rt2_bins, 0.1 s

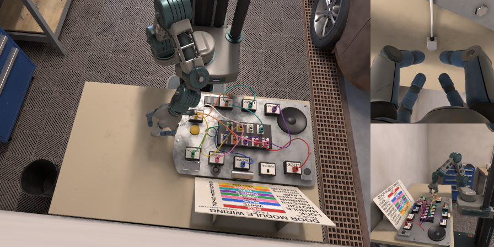R 458 -143 71, 17 -46 -87, 89 -30 33, 42, tips 0 -31 158, 30 0 157, 0 30 157, -30 0 157. Base. Camera 830 6 1074, -38 -3 -93, -11 99 1

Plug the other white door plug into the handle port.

0 129 127 125 128 128 128 189 128 128 128 128 128 128 128 128 128 128 128 128 128 128 128
